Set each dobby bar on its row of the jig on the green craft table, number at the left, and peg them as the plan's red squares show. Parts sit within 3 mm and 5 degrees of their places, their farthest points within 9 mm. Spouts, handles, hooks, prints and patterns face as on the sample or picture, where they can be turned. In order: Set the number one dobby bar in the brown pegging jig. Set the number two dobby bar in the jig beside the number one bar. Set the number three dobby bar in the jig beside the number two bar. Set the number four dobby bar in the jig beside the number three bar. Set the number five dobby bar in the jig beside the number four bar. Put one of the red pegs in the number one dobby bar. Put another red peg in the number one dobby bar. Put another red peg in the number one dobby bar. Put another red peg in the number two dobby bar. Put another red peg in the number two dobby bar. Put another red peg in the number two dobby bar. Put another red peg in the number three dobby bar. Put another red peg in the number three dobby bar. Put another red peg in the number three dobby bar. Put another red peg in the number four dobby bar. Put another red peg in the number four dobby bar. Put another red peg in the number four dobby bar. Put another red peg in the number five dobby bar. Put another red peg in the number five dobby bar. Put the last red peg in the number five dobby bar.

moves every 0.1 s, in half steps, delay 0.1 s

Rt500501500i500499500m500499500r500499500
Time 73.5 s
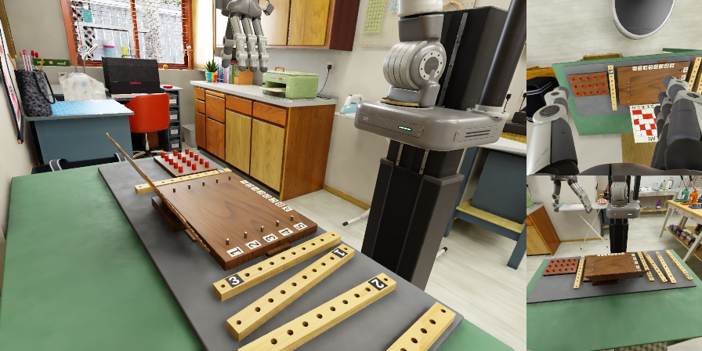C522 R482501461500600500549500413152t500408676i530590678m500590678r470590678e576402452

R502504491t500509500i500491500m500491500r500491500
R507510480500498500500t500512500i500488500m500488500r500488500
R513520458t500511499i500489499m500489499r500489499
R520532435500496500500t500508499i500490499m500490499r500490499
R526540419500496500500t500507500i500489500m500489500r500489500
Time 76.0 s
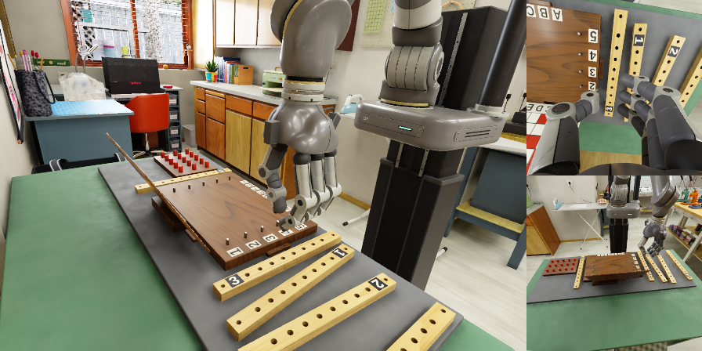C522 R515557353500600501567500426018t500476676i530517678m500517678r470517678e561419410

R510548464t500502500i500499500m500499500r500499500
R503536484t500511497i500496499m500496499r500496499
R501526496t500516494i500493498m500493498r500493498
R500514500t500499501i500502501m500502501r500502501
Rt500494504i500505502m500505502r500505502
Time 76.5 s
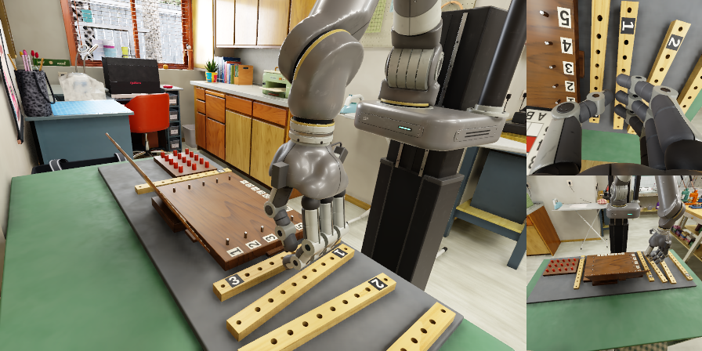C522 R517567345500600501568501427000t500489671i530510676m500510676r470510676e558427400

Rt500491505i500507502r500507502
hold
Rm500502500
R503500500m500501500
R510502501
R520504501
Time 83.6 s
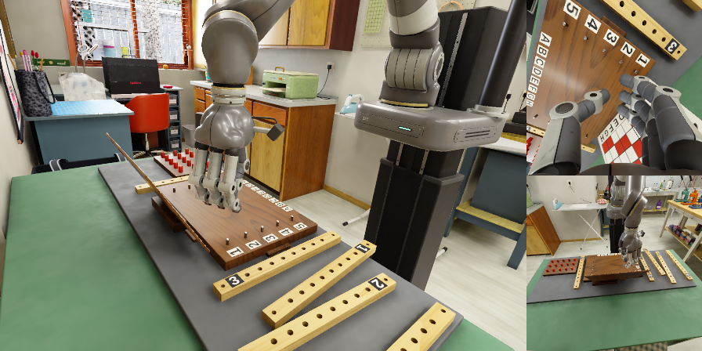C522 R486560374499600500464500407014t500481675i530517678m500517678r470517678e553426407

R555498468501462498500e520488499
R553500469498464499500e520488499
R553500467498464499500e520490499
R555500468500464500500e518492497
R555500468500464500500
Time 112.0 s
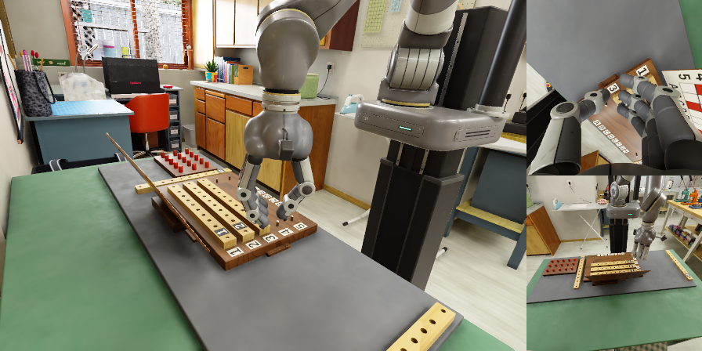C522 R508560361500600500400500502013t500481676i530517678m500517678r470517678e573425394

R549500429499536502500
R549500429499536502500
R551500430500534500500
R551500430500534500500
R549502429500536500500
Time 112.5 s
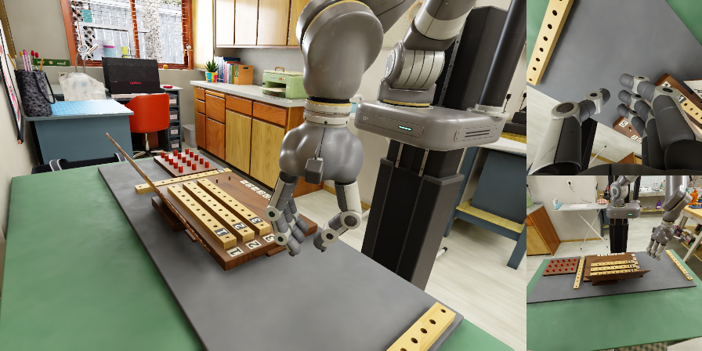C522 R522560342500600500406500535013t500481676i530517678m500517678r470517678e587430385

R548500430498536499500
R551500430498536499500
R551500430500536500500
R551506430500536500500e546540471
R548514430499534502500
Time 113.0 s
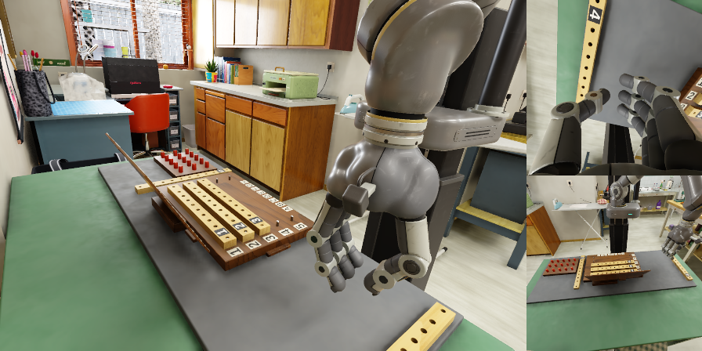C522 R536560322500600500424500565013t500481676i530517678m500517678r470517678e599438377

R540534442499528502500
R530552457498522499500
R515558476498514499500
R504548493
R499534502
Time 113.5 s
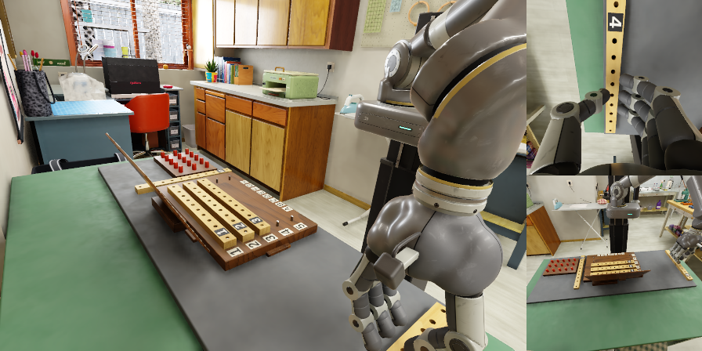C522 R544572310500600501440500580013t500481676i530517678m500517678r470517678e605451369

R499520502
R500510500
hold
hold
R499504502t500504500i500496500m500496500r500497500
R497504503500498500500t500505500i500495500m500495500r500496500
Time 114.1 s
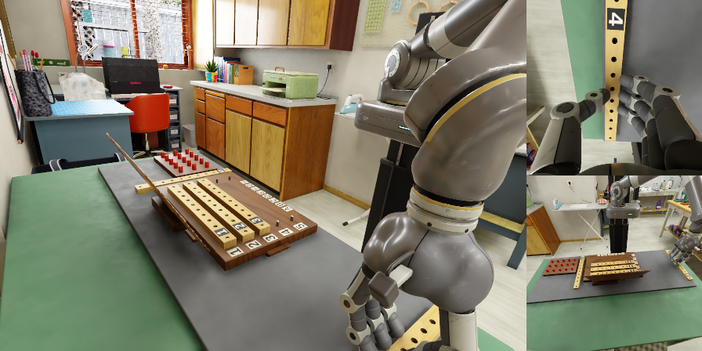C522 R544576310500600500440500580013t500481676i530517678m500517678r470517678e605454368

R499504504i500495500r500496500
Rt500505500i500501500m500495500r500496500
Rt500505500m500495500r500496500
Rt500499500m500495500r500496500
Rt500501500i500499500m500497500r500501500
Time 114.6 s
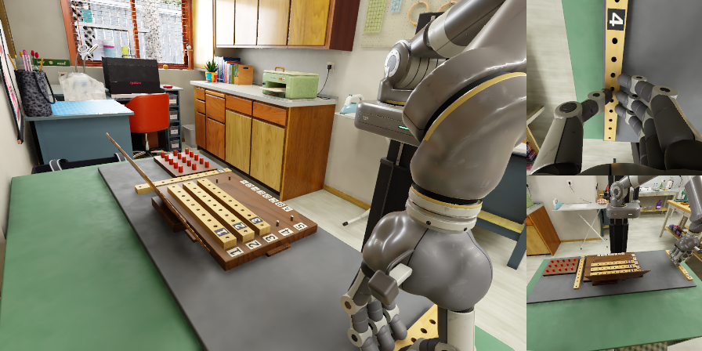C522 R544576310500600499439501579004t500485676i530514678m500512679r470512678e604453368

R499504502t500509496i500495498m500496498r500497498
R500492500t500517493i500491497m500492496r500493497
R500472503t500523489i500489496m500489495r500490496
R495440509500496500500
R487422521500490500500
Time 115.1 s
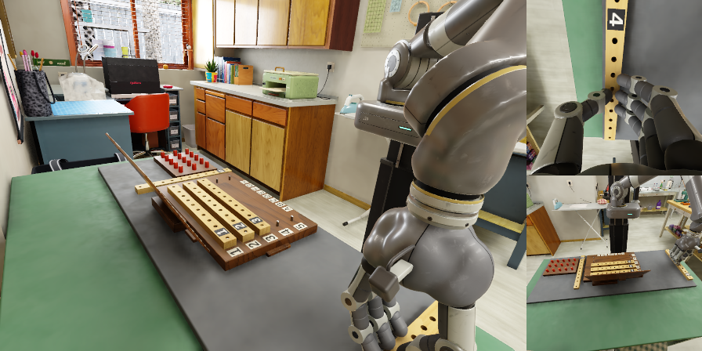C522 R544573310500600500439500579004t500485676i530512678m500512679r470512678e605452369

R473440546500480500500
R462466568500468500500
R454486580501464498500e471458530
R453496581501462498500e466464526
R454500580502462501500e462464528
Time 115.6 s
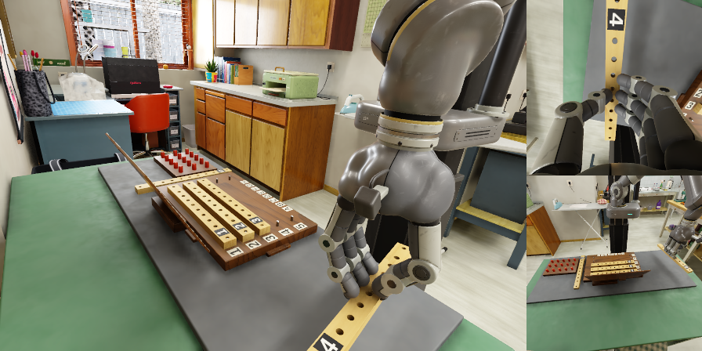C522 R536560324500600499423501564004t500485676i530512678m500512679r470512678e600438378

R454498580502462501500e460464531
R456500581500462500500
R454500580500464500500
R454498580503464500500
R454498580503462500500
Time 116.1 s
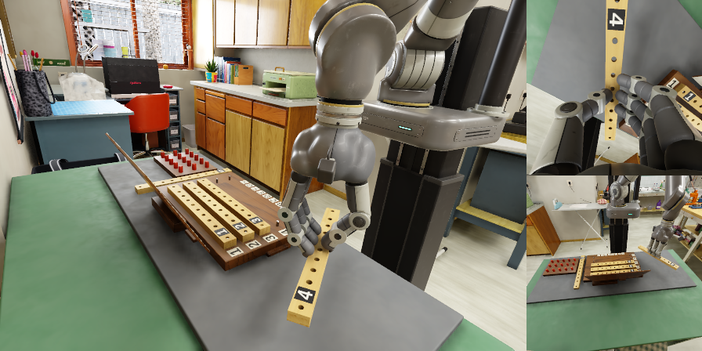C522 R524560346500600499405500532004t500485676i530512678m500512679r470512678e588428387

R456500581500462500500
R453500581500462500500
R454498580500464500500
R456498581500464500500
R454498580500462500500
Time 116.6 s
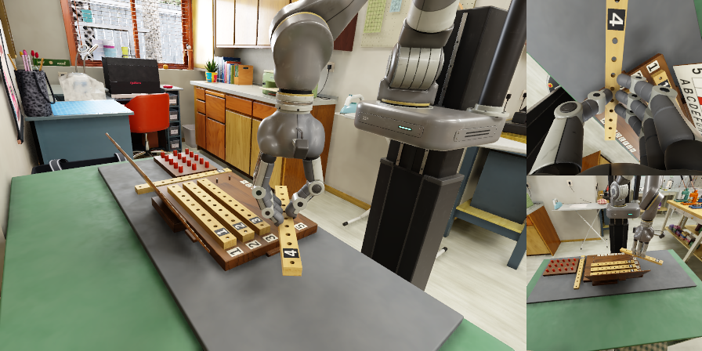C522 R511560369500600500400500495004t500485676i530512678m500512679r470512678e575422397

R453500581503462500500e461492532
R453500581503462500500e463494534
R457500579500464500500e459494538
R457500579500464500500e460494540
R458502575500466500500e463498537
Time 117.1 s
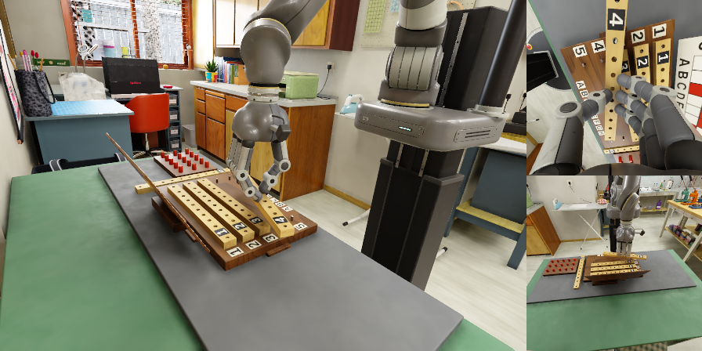C522 R499560391500600500408500460004t500485676i530512678m500512679r470512678e564419408

R466506558500472500500
R477510538500480500500
R487514524502490501500
R494516510502496501500
hold
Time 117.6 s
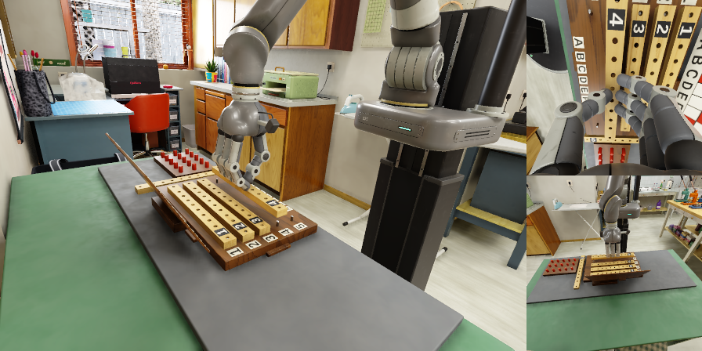C522 R491563405500600500420500440004t500485676i530512678m500512679r470512678e555419415

R500502500
R502500501500500500500
hold
hold
R500506500500498500500
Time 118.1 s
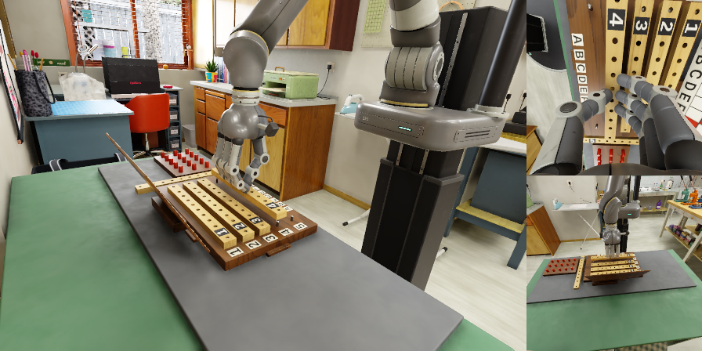C522 R490564405500600500420500440004t500485676i530512678m500512679r470512678e554420415

R499512502
R499514502
R500512500
R501514498
R500516500
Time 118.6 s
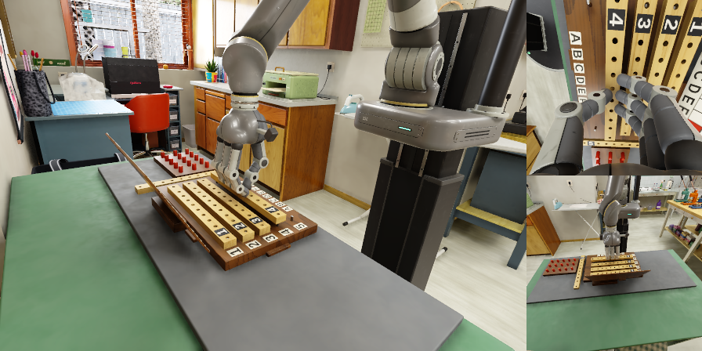C522 R490567406500600500421500439004t500485676i530512678m500512679r470512678e553421414

R500514500
R502510501
R502506501
hold
hold
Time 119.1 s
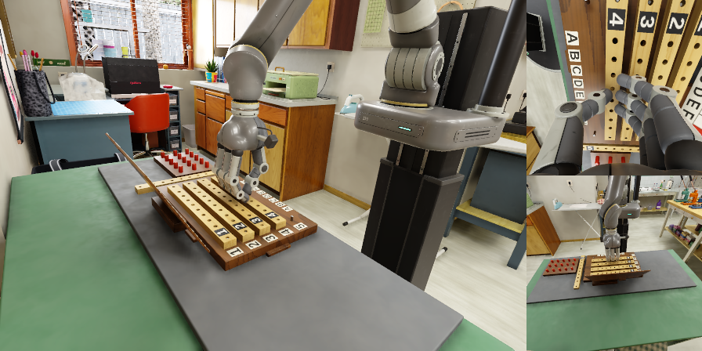C522 R490570406500600500421500439004t500485676i530513678m500512679r470512678e551423413

Rt500519491i500491496m500490495r500490496
R500500500t500510495i500497498m500496497r500496498
Rt500500499i500502500m500503499r500503500
R500496500t500496500i500504501m500505500r500505500
R500484500t500495500i500505501m500505500r500505500
R499472502500498500500i500503500
R489462509500490500500m500501500r500501500
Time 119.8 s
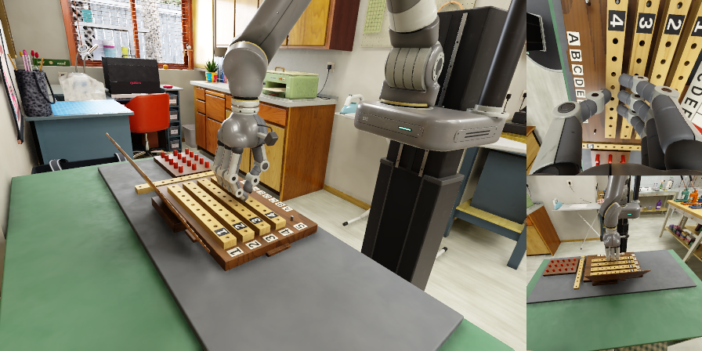C522 R490568405500600500421500439011t500482676i530517678m500517678r470517678e552422414

R478460516500480500500t500499500
R469470521500472500500
R466484524500466500500
R462494525500464500500
R462498525501464498500
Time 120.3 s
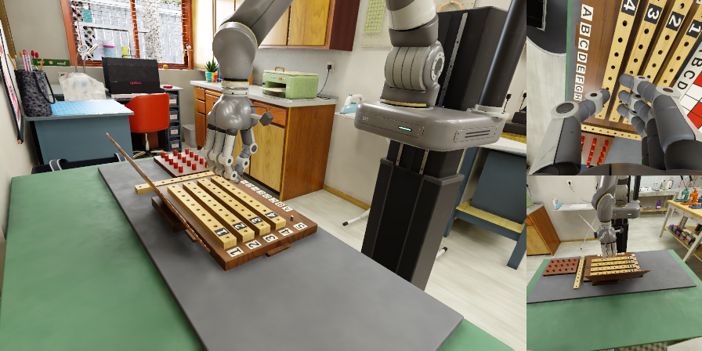C522 R483560410500600500438500422013t500481676i530517678m500517678r470517678e552419420

R462500525500464500500
R464502527500466500500
R464500527500466500500
R462498525500464500500
R463500524500464500500
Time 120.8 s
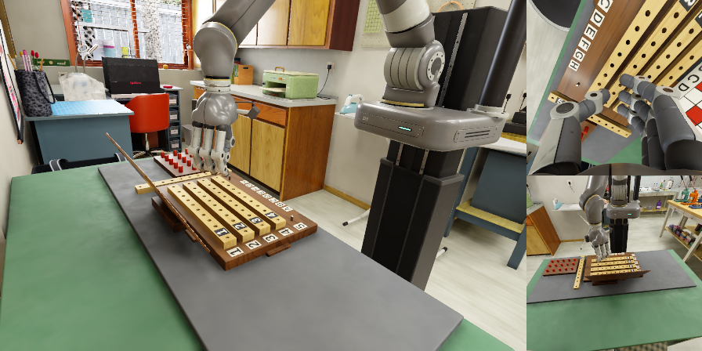C522 R473560418500600500468500405013t500481676i530517678m500517678r470517678e544422426

R465502525500464500500e476512516
R464500527500464500500
R462500525499466502500
R462500525499466502500
R464498527500464500500
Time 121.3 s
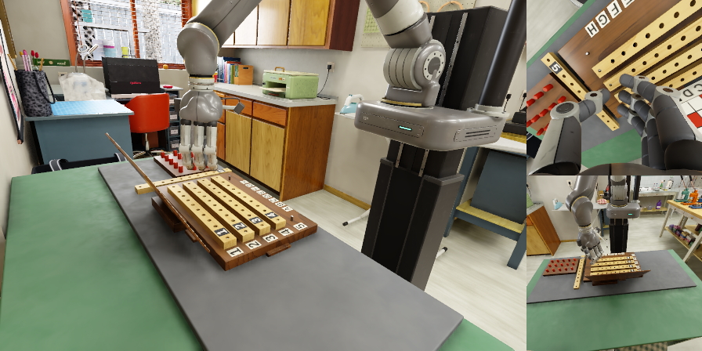C522 R463560425500600500502500400013t500481676i530517678m500517678r470517678e537425432

R464500527500464500500
R462500525500466500500
R462500525500466500500
R463502524500464500500
R465506525499464502500
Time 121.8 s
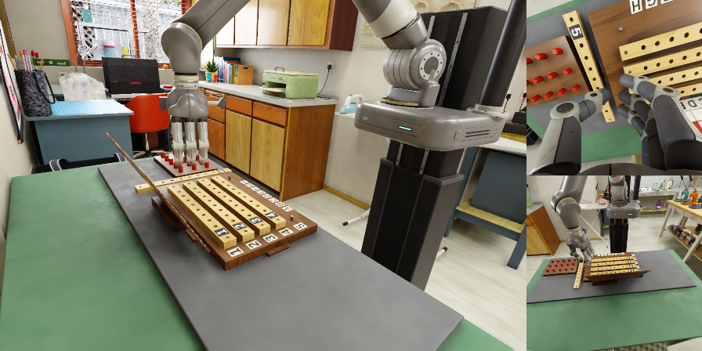C522 R452560432501600500536500407013t500481676i530517678m500517678r470517678e530430439

R465514525499466502500
R470534522502472501500
R477554514502478501500
R486556507
R496546502499496502500
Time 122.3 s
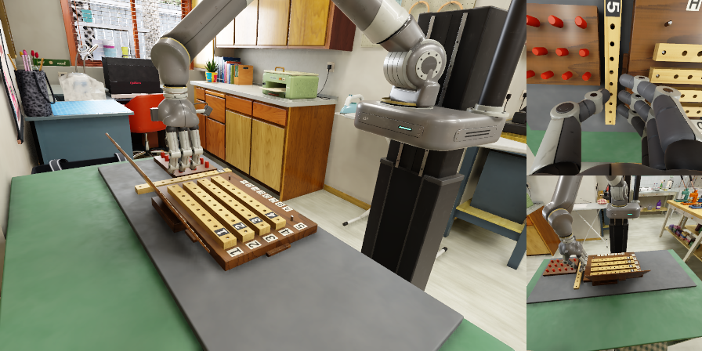C522 R444569437501600500560500420013t500481676i530517678m500517678r470517678e522438444

R502532501
R502522501
R500510500
hold
hold
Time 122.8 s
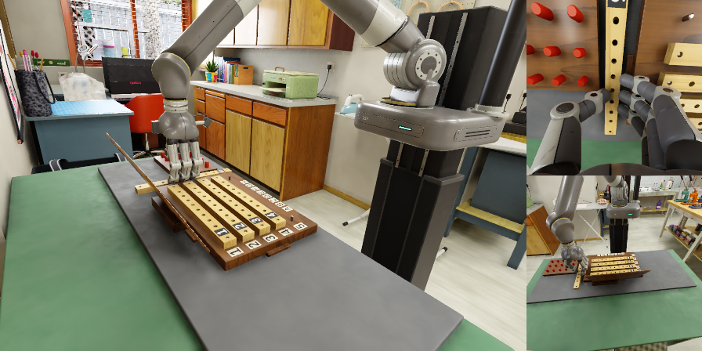C522 R444576438500600500560500420013t500481676i530517678m500517678r470517678e519443445

hold
R501504498t500504500i500496500m500496500r500496500
R501504498500502500500m500495500r500495500
R501504498t500504500i500496500m500495500r500495500
Rt500505500i500495500m500495500r500495500
R501506498m500494500r500495500
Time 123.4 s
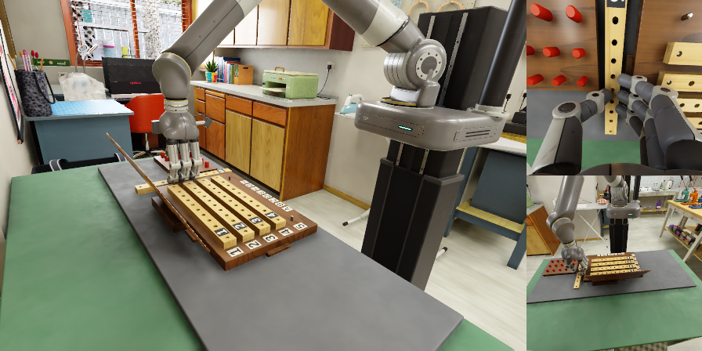C522 R444576437499600500560500420006t500484676i530513678m500513678r470513678e519442444

Rt500499500i500495500m500494500r500494500
Rt500501499i500498500m500497499r500498499
R500506500t500509496i500497498m500495497r500496497
R499492502t500517493i500494497m500492496r500493496e504496493
R500472500t500523490i500490495m500489495r500489495
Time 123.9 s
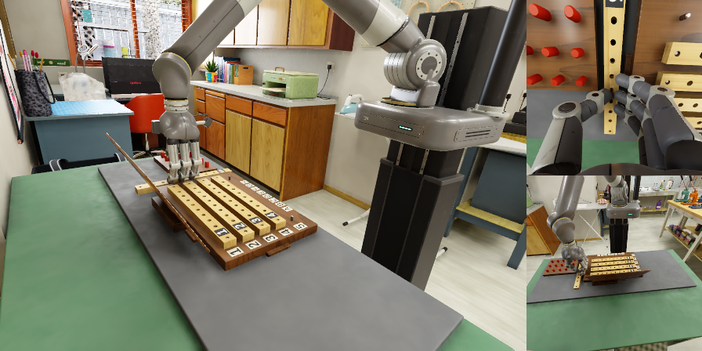C522 R444576437500600500560500420004t500483676i530511678m500511678r470511678e519442444

R504440498500504500500
R511422496500510500500
R524438491500520500500
R537468485501530498500
R541488483501536498500
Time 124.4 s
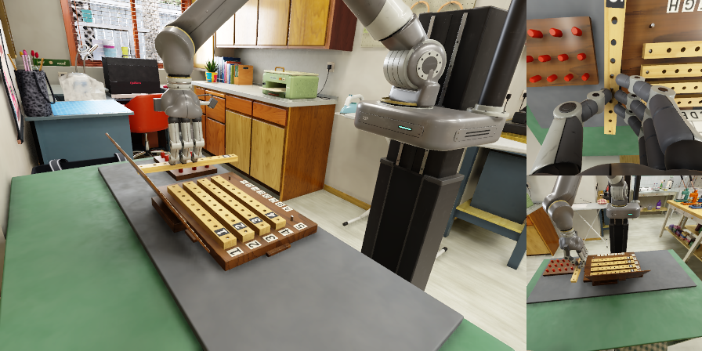C522 R448561436499600500550500413004t500484676i530511678m500511678r470511678e526433443

R541496483500538500500
R543498484500538500500
R543498481500538497500
R543500481500538497500
R543500481500536500500
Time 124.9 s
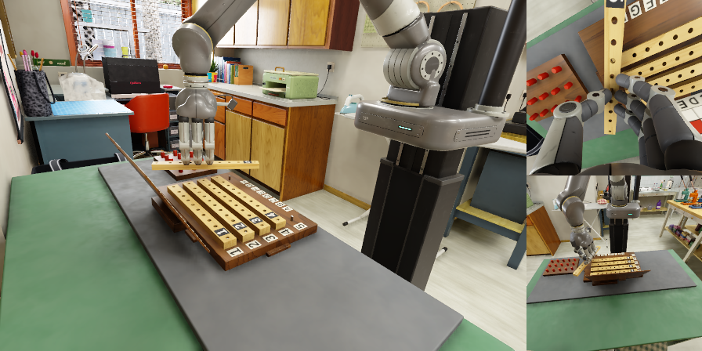C522 R460560431500600500515500401004t500484676i530511678m500511678r470511678e533427437

R544500483500536500500
R543500481501538498500
R543500481501538498500
R543498481500536500500
R544498483498536499500e530486475
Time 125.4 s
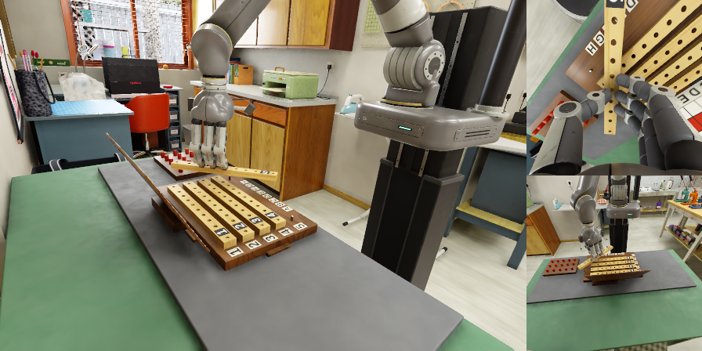C522 R472560426500600500479500402004t500484676i530511678m500511678r470511678e541422432

R543500484500538500500e530488475
R543502481501538498500
R543500484501536498500
R541498483500536500500
R544498483500538500500
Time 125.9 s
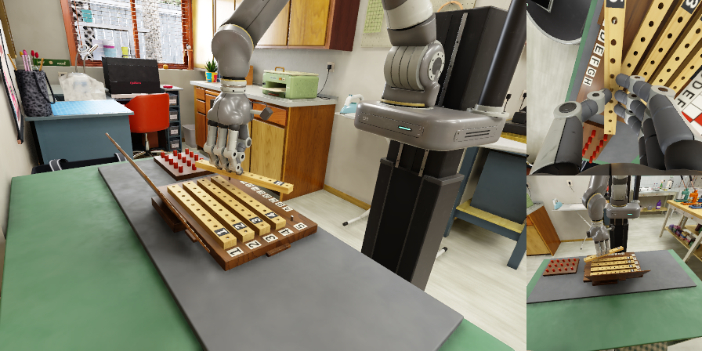C522 R484560421500600500446500416004t500484676i530511678m500511678r470511678e549418426

R543500481498536499500
R539502483500534497500
R532508488501528498500
R521512492500518500500
R512514495500510500500
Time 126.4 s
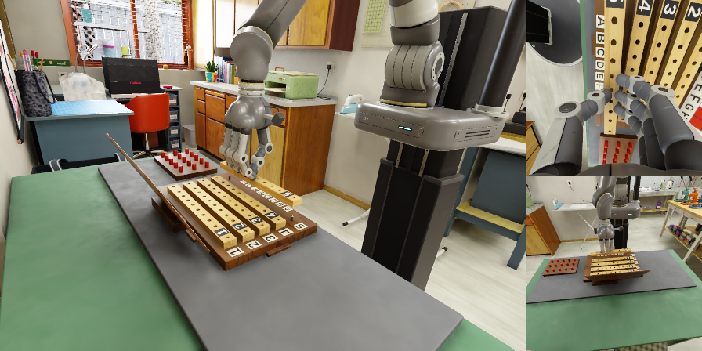C522 R494561417500600500423500437004t500484676i530511678m500511678r470511678e556416422

R506514500500504500500
R501510498
hold
R500500500
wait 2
R497506500500502500500
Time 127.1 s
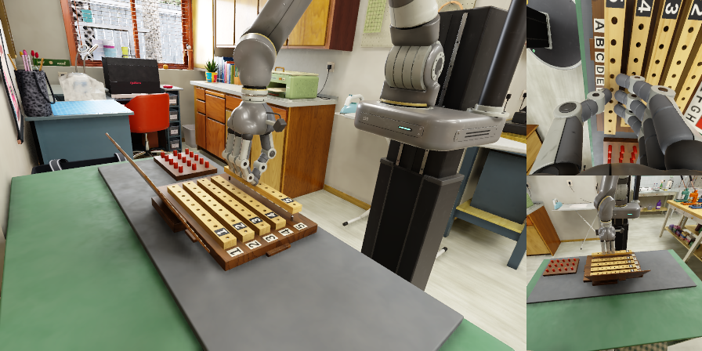C522 R495564416500600500421500439004t500484676i530511678m500511678r470511678e555417421

R497512500
R497514500
R500512500
R500514500
R500516500
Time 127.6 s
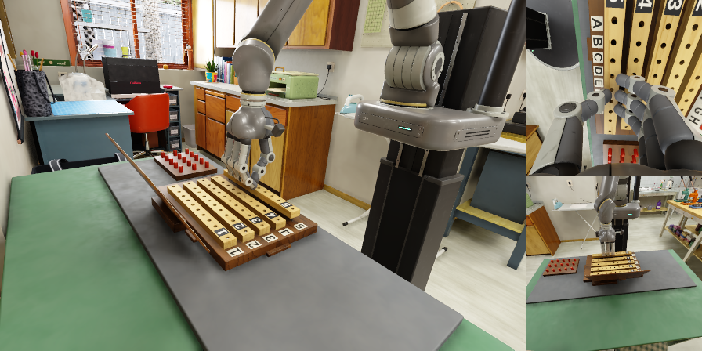C522 R494567416500600500420500440004t500484676i530511678m500511678r470511678e553418420

R500514500
R500510500
R500506500
hold
hold
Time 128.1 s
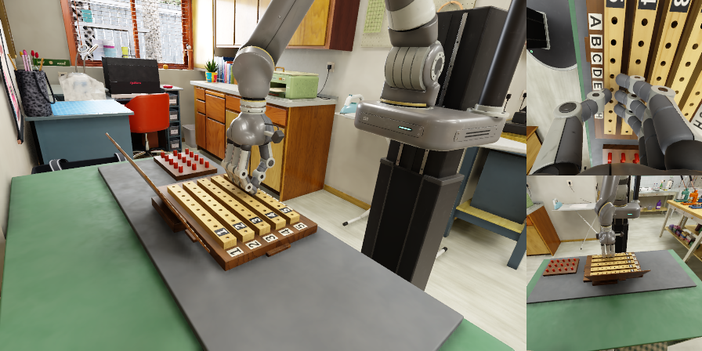C522 R494570416500600500420500440004t500484676i530511678m500511678r470511678e551420419

Rt500520491i500491496m500491496r500491496
R500500500t500510495i500499498m500498498r500498498
Rt500498499i500507500m500507500r500507500
R500496500t500493500i500509500m500509500r500509500
R500484500t500492500i500509500m500510500r500509500
R499472502i500505500m500505500
R491458513500508500500t500497500r500502500
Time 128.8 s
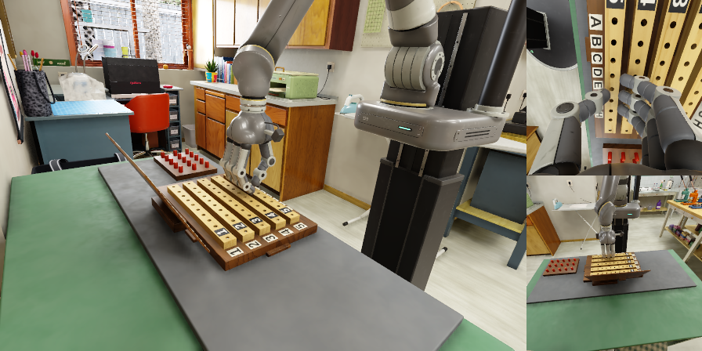C522 R494569416500600500420500440016t500480676i530519678m500519678r470519678e552419420

R480450525500516500500t500499500
R470458540500524500500
R464472551500532500500e495500506
R462486549500532500500
R465496544500528500500
